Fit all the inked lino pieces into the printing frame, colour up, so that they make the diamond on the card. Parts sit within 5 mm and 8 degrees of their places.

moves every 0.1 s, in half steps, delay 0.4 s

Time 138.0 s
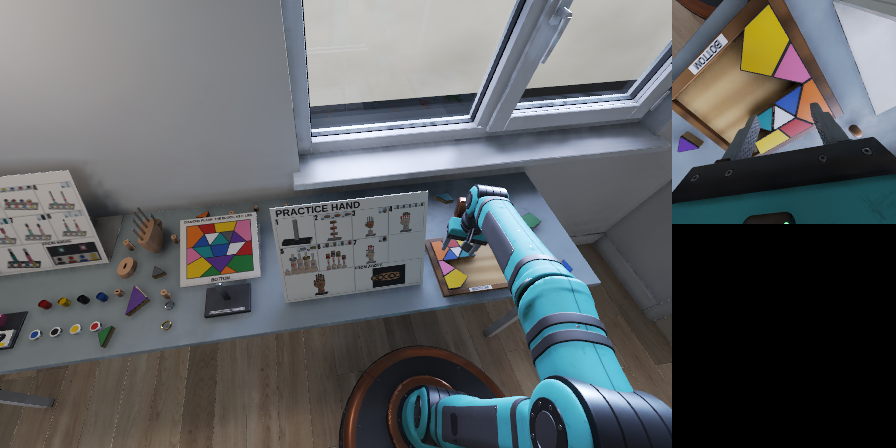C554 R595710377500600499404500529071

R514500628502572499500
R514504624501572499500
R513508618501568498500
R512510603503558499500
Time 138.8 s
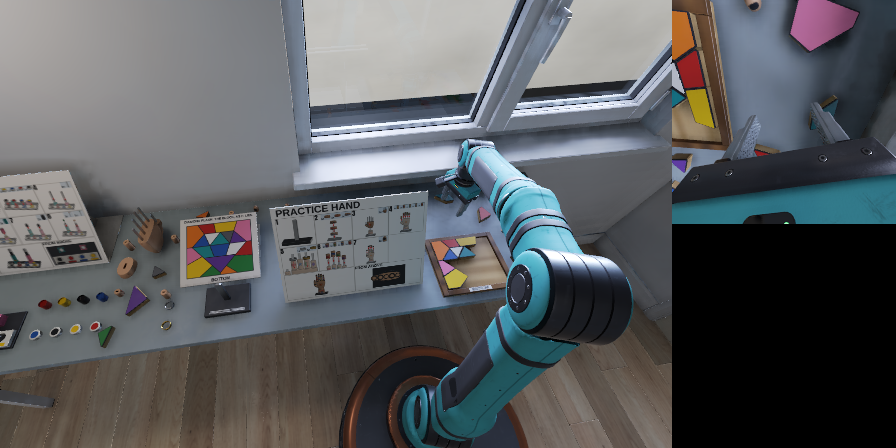C554 R601711421500600499459501591071

hold
hold
hold
R500510498
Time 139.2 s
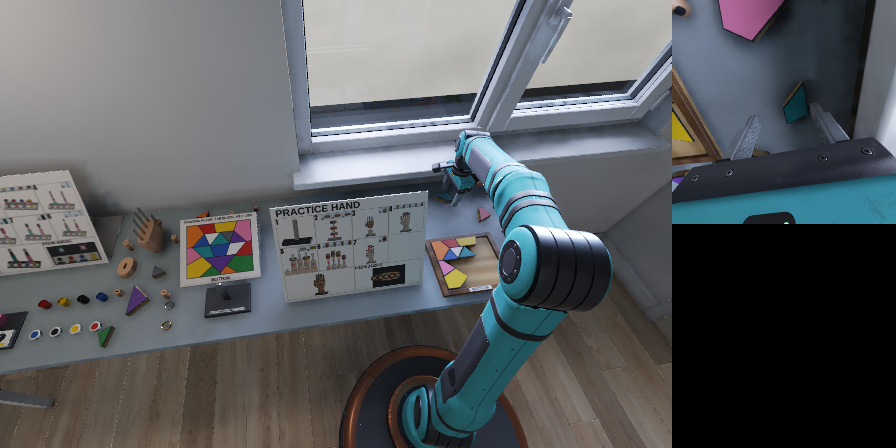C554 R602713432500600500479500598071

R500522498
R500530498
R500528498
R499518496
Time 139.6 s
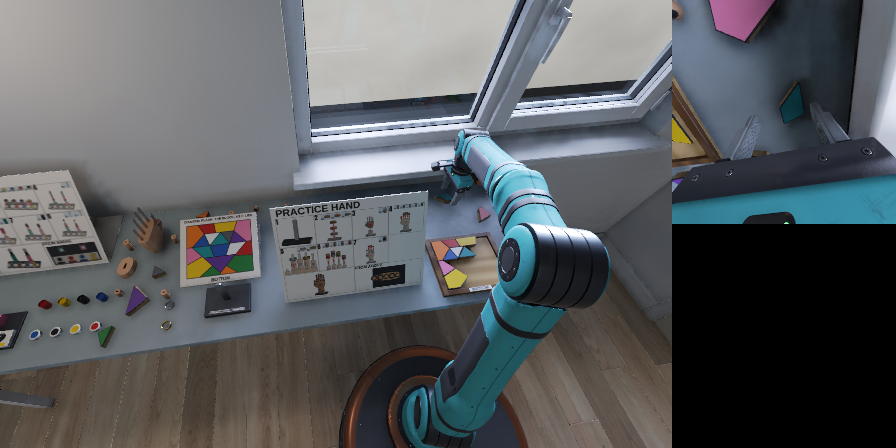C554 R602714432500600500480500598071

R498510498
hold
R500500498
R500498498
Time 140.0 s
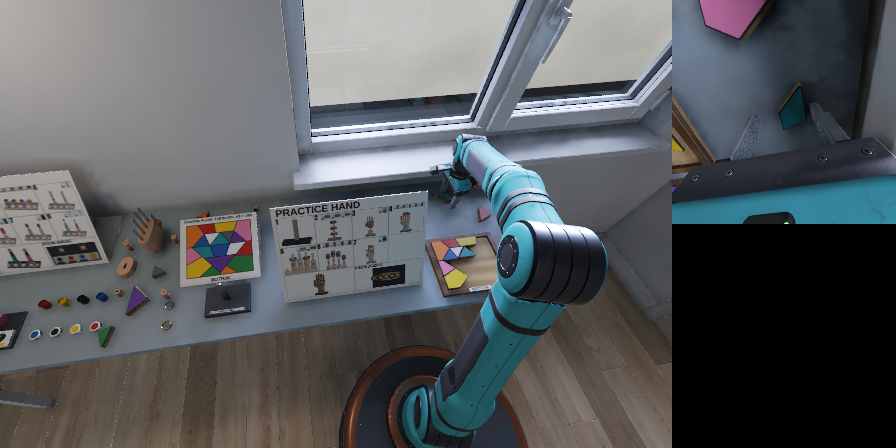C554 R602718432500600500480500598071

R500496498502500500497
hold
R498496498500500500497
hold
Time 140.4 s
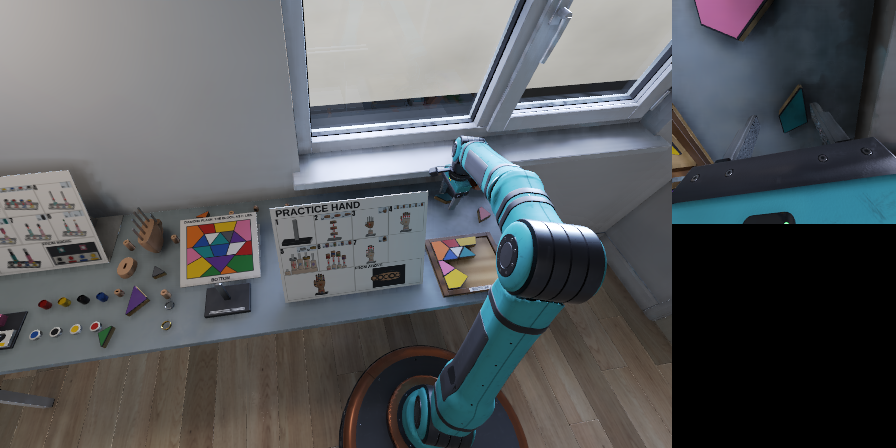C554 R602720432500600500480500598071

R498498498500500500497
hold
R500498498500500500497
hold
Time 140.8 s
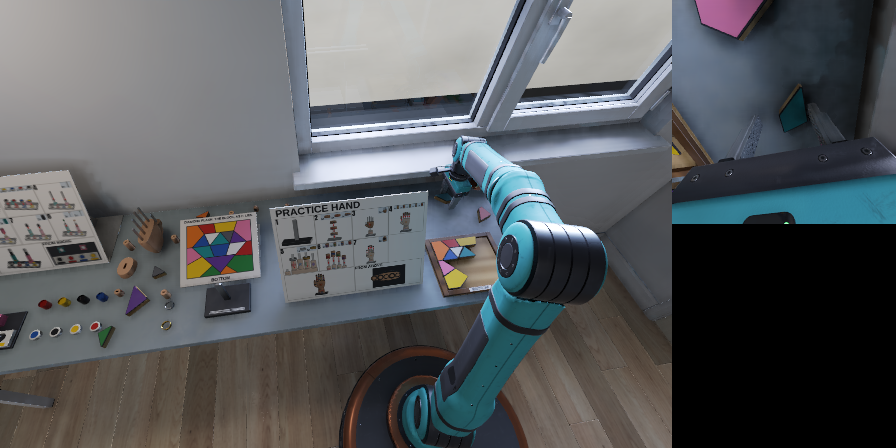C554 R602719432500600500480500598065

R500498498500500500497
hold
R498496498500500500497
R498496498
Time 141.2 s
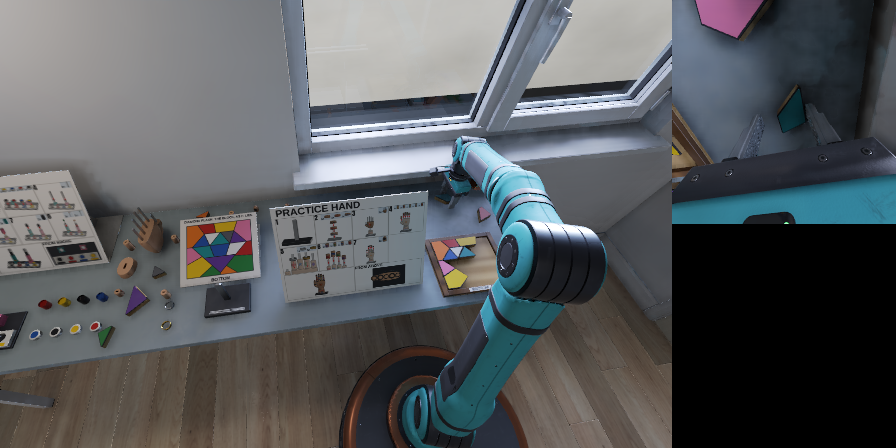C554 R602720432500600500480500598059

R498496498500500500497
hold
R500496498502500500497
hold
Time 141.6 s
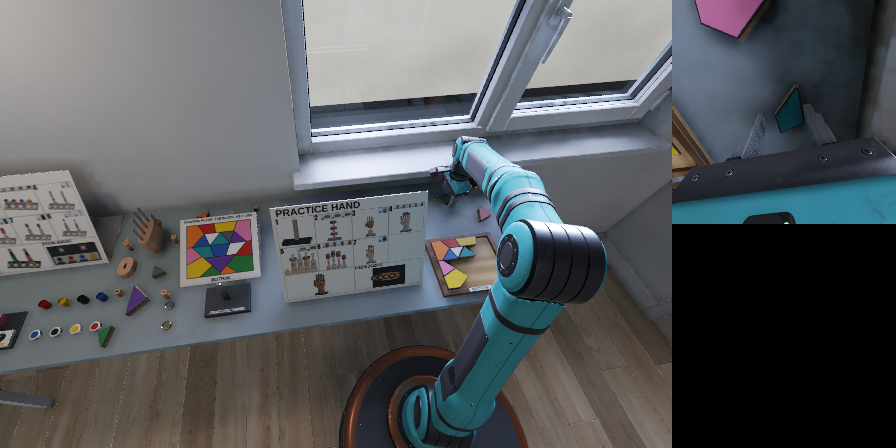C554 R602720432500600500480500598053

R500498498500500500497
R498498498
R498498498500500500497
hold
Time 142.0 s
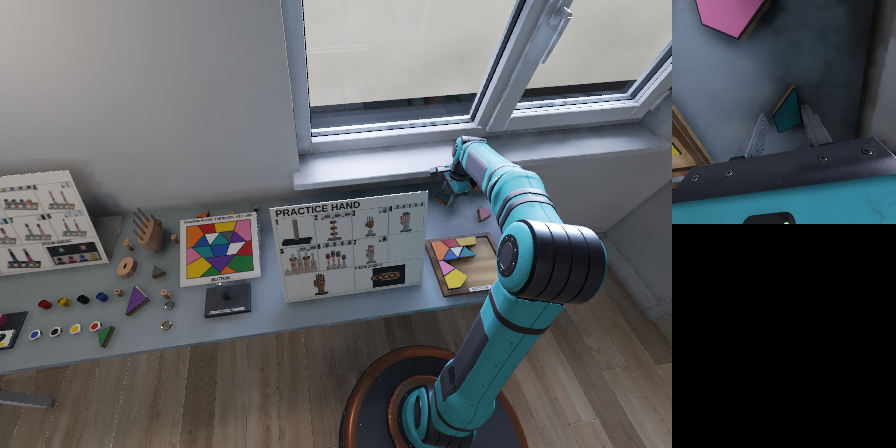C554 R602719432500600500480500598047

R498496498500500500497
hold
R500498498500500500497
R500498498
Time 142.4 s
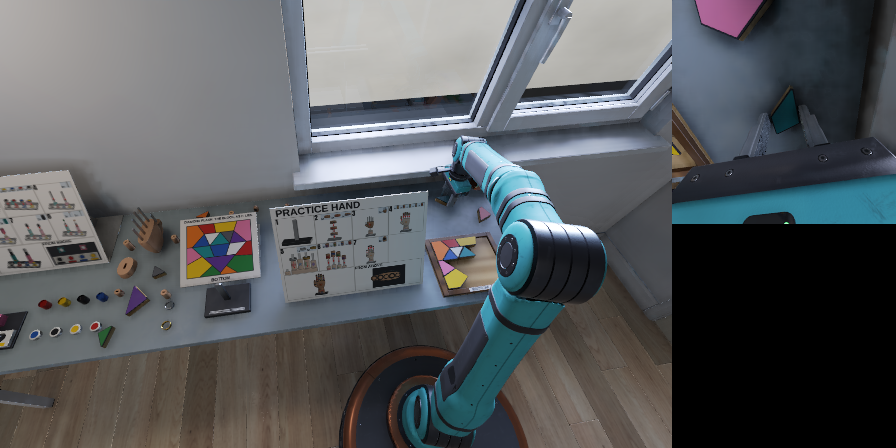C554 R602720432500600500480500598041

R500498498500500500497
hold
R498492498
R498482498
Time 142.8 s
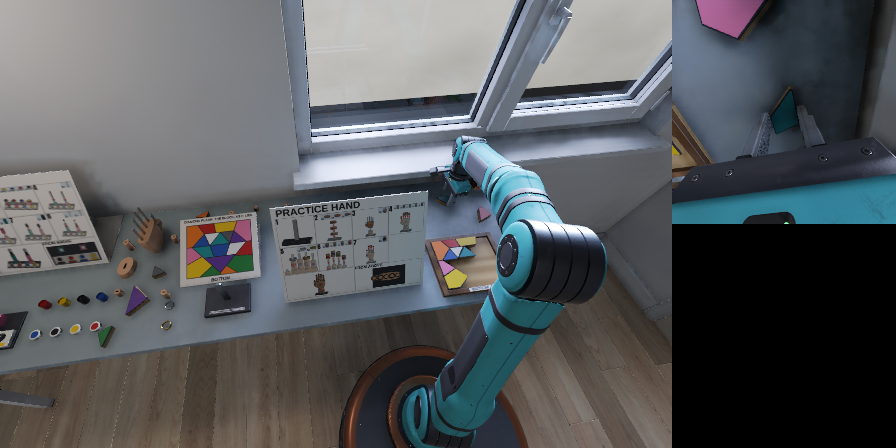C554 R602719432500600500480500598036

R498468498
R500450498
R500450498
hold
hold
